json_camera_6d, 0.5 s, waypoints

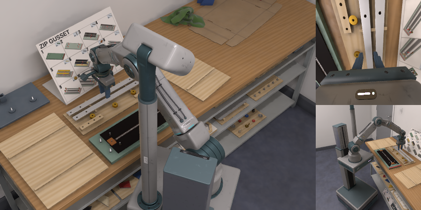R -236 -54 1867, 0 68 73, -66 -55 51, 31. Base. Camera 1379, 0 -69 -72
{"arm": {"position": [-0.236, -0.054, 1.867], "rotation": [-0.751, 0.480, -0.453, -0.660, -0.549, 0.512], "gripper": 0.031}, "base": [0.000, 0.000, 0.000]}

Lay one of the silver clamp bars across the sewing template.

{"arm": {"position": [-0.237, -0.024, 1.895], "rotation": [-0.750, 0.482, -0.454, -0.662, -0.549, 0.510], "gripper": 0.031}, "base": [0.000, 0.000, 0.000]}
